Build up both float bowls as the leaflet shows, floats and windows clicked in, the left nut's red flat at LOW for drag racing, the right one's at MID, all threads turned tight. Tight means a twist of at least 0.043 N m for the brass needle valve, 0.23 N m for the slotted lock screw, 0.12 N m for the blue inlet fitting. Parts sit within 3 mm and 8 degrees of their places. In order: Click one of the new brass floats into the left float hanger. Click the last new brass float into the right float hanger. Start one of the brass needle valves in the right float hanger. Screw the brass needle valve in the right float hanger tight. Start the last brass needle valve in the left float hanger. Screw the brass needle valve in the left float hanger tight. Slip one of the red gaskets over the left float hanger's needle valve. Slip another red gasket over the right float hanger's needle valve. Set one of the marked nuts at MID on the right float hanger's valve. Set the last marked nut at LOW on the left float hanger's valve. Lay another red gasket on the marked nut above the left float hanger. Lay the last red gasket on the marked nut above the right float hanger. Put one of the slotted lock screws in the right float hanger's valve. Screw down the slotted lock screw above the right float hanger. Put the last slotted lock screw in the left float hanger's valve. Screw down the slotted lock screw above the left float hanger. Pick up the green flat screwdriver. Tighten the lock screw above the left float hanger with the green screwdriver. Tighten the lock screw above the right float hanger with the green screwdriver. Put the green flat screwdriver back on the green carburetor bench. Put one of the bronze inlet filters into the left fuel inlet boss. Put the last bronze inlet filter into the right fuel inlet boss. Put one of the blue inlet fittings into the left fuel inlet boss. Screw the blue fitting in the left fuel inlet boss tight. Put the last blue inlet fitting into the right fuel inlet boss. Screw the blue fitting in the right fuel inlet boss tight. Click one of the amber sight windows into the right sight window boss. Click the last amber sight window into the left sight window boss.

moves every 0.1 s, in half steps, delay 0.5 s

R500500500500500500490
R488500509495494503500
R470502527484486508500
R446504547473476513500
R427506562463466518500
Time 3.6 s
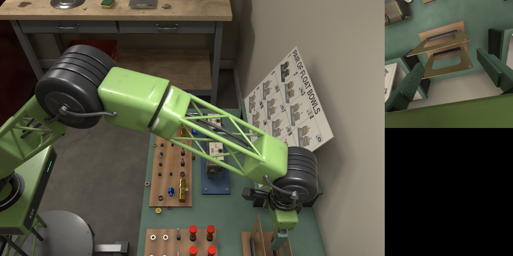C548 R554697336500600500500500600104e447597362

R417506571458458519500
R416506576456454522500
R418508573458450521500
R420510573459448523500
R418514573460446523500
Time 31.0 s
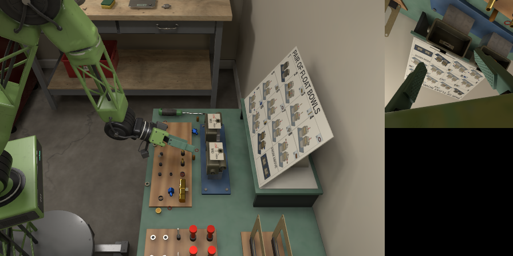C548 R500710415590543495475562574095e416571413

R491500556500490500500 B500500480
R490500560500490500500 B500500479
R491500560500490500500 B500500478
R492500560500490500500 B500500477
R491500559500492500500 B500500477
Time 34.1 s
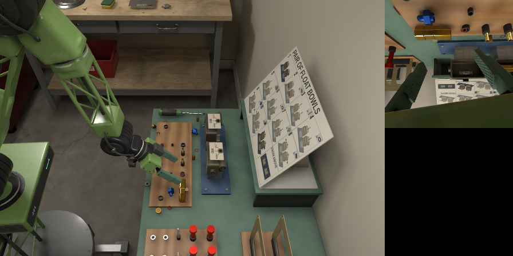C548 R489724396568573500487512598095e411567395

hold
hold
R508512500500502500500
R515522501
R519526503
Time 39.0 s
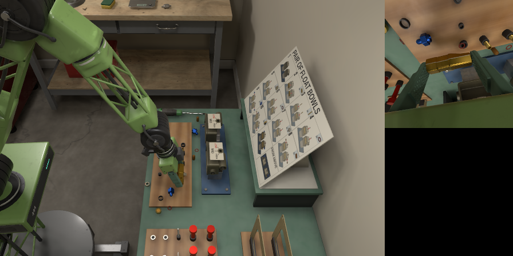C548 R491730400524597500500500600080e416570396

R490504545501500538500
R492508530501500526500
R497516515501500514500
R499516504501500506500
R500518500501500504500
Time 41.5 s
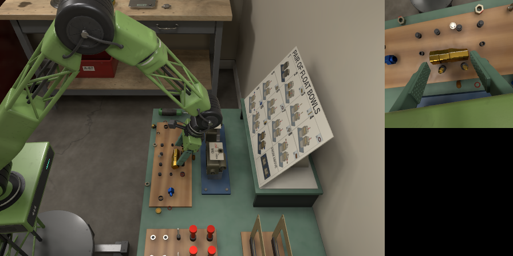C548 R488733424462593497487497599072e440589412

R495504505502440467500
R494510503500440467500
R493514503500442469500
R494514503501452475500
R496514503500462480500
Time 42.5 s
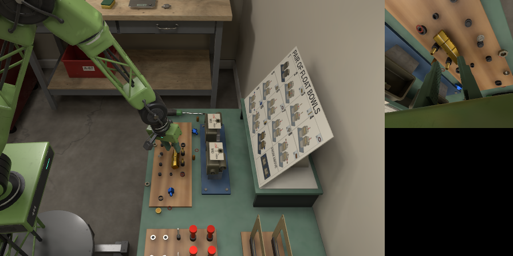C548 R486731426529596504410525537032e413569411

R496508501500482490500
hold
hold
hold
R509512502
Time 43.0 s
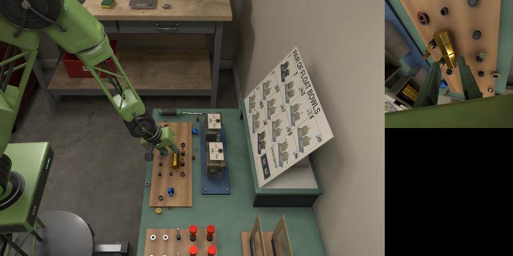C548 R484736427541590514409541507032e417571409

R515522505
R513524506
R507516503
R507514503
R507512503
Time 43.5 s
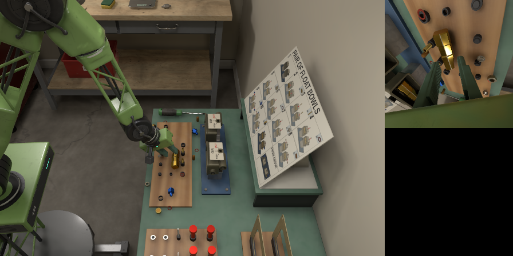C548 R484737427544588517411545500032e418572409

R504506501
hold
R500500500500500500487
hold
hold
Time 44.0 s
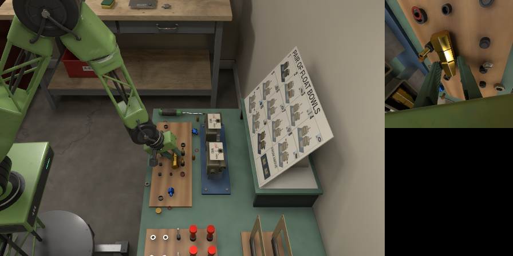C548 R487743428544588517411545500032e424576410

hold
hold
R500500500500500500491
hold
hold
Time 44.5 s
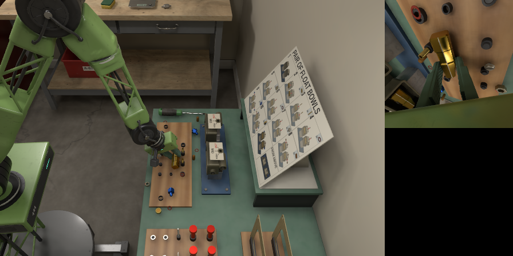C548 R487743428544588517411545500026e425577410

R496484499
R493466497
R491454496
R493456497
R496462499
R496472499
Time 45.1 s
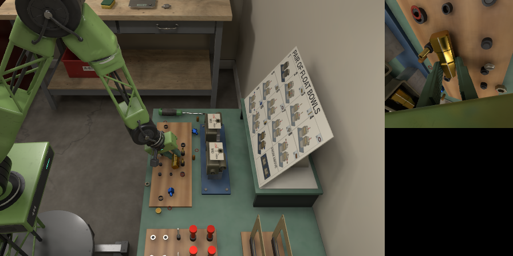C548 R487743428544588517411545500025e425577410

R498486498
R500496500
hold
R500500500
hold
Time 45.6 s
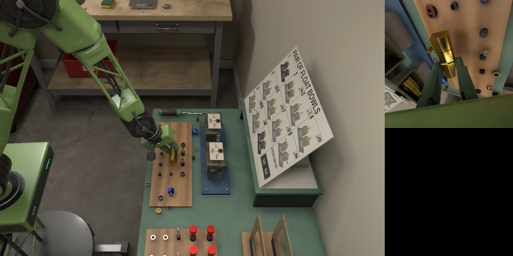C548 R485732427544588517411545500025e414570408

R504500497 B499500501
R507500497 B497500502
R511500494 B495501503
R515500491500502498500 B494501503
R518500488 B492500504
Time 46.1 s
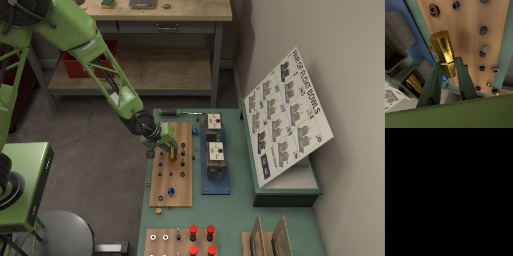C548 R485730427544588517411545500025e412568408

R521500484500502500500 B491500506
R525498483500504500500 B489501507
R529498481500504500500 B488502508
R531498481500502500500 B487501508
R533500478500504500500 B486501508
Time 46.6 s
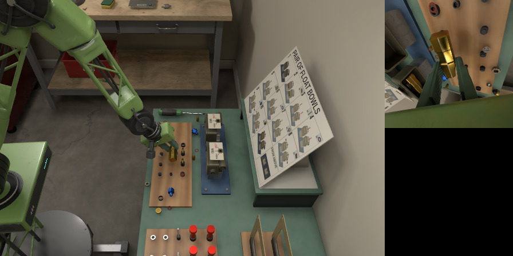C548 R486730427545588517411545500025e411569408

R535500476 B485502509
R535500477500504500500 B485501510
R537500473500504500500 B484502510
R537500475500504498500 B484502509
R535498477500504498500 B485502509
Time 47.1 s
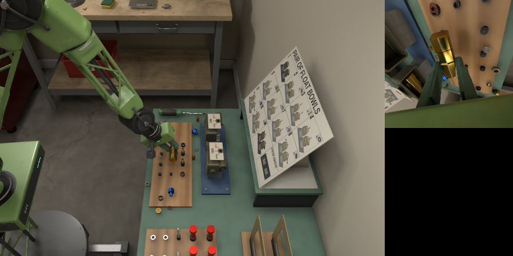C548 R486730427544588517411545500025e408571407

R537496473500504500500 B485503509
R534500478500504500500 B485502509
R532498475500504500500 B486502509
R530500479 B488502508
R528500481500502500500 B489501507
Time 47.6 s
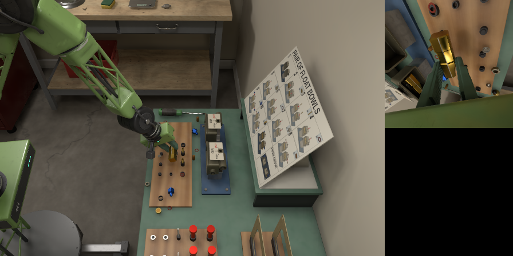C548 R485731427545588517411545500025e403573407

R525498482500504500500 B490501506
R519498486 B491502505
R517498491 B493502505
R513498489500502498500 B495501504
R508500493 B496500502
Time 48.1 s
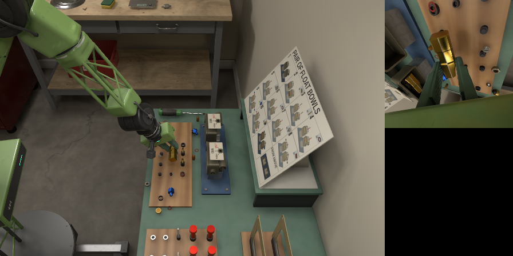C548 R485731428544588517411545499025e399575408

R504500496
hold
hold
R500500500
hold
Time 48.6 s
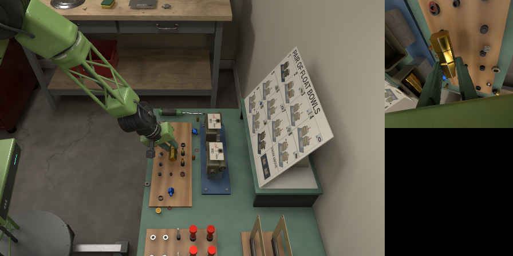C548 R485730428545588517411545500025e396577408

hold
R508496497514496495500
R516490495527492488500
R521488491533492482500
R524486492533492476500
R525484488530494470500
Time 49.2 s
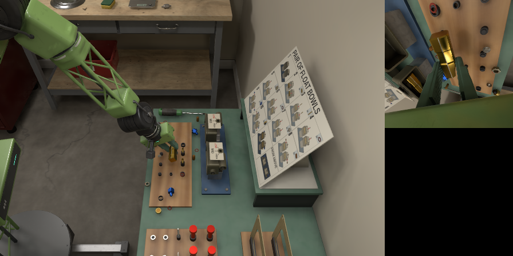C548 R485730427545588517411546500025e396577407

R527482486528498460500
R531482486523502452500
R535486482513506445500
R535488480502512440500
R535492478490518439500
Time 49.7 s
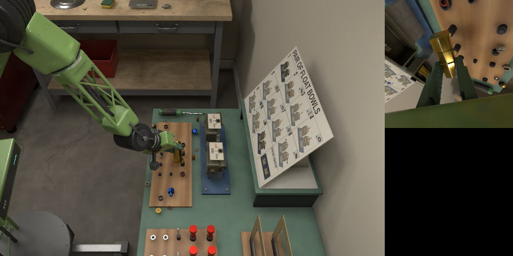C548 R490728426555573540419558507025e400579399

R535496478480524439500
R535500480477524445500
R535502484477522457500
R533500488482518469500
R532498494487512479500
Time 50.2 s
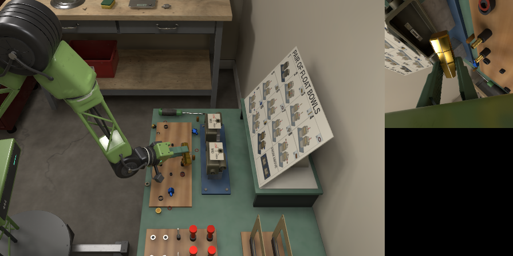C548 R499723421584534543455588518025e413589393

R532500496491508487500
R530500500
R528500502498502498500
R526498500
R520500501
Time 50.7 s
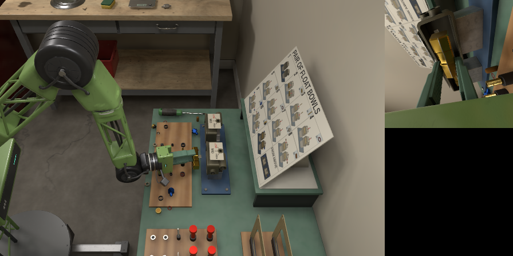C548 R508723416597504523495600503025e429606400

hold
hold
R500500500500502504500
R500500500500502506500
R498498500500502504500
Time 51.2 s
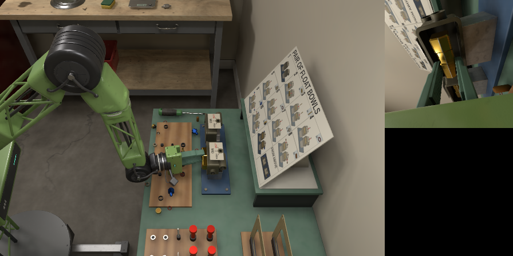C548 R517723416598500520500600500025e432609402

R500500500
hold
hold
hold
R504500500
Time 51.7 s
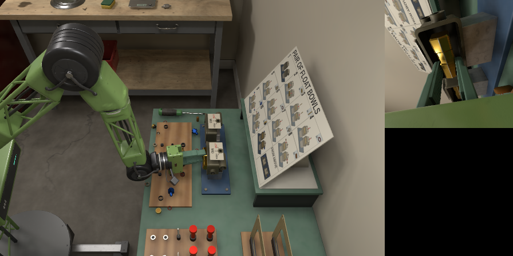C548 R517723416598503519497600500025e431608402

R510500499
R512500501
R510500501
R510500499
R510500499
R510500499
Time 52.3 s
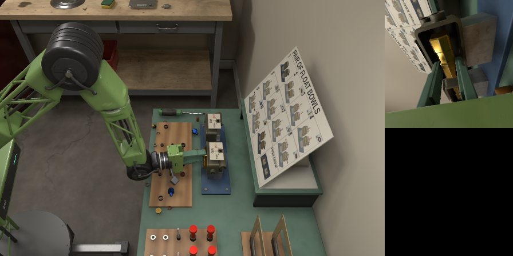C548 R518723416598503519497600500025e431608403

R510500501
R500500500
hold
hold
hold
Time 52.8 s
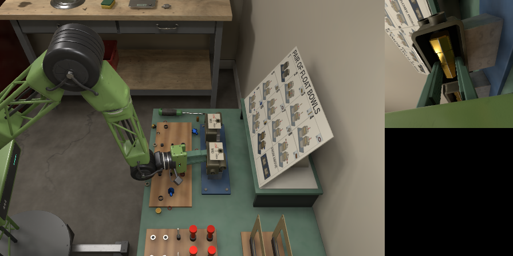C548 R521723416598503519497600500025e431609402

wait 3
R502500500
R504500500
hold
R506500500
hold
R504500500
hold
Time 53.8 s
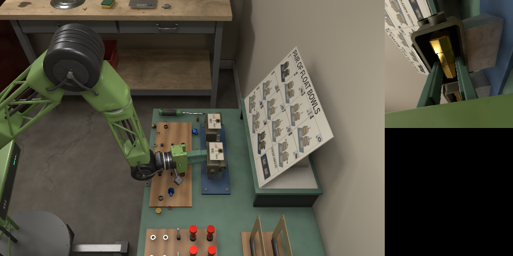C548 R521723416598503518497600500025e431609402

R504500502
R506500502
R506498500
hold
R504498500
R502500498
R502500498
R504500498
R504500500
R504500500500500500500
